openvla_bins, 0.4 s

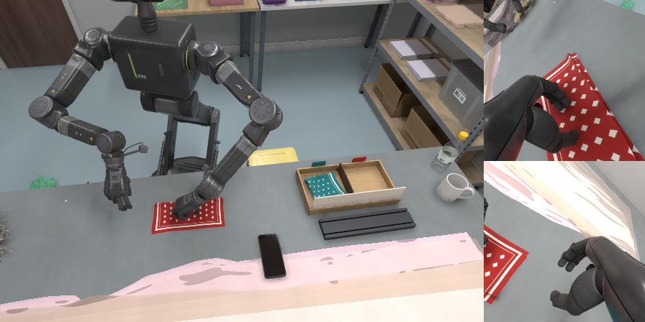R -409 140 1109, -1 64 77, 12 77 -63, 40, tips 15 20 124, 24 74 125, 6 74 125, -10 40 66, -21 39 60. L -210 204 1209, -1 64 77, 99 -7 7, 40, tips 15 -19 125, 24 -74 126, 6 -74 125, -10 -40 66, -21 -39 59. Base. Camera 1081, 1 -64 -77

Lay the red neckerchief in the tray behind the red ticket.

128 128 128 128 128 128 105 128 128 128 128 128 128 128 128 128 128 128 128 128 128 128 128 129 130 128 128 128 85 128 123 128 128 131 128 128 131 128 128 128 128 128 128 128 128 128 128
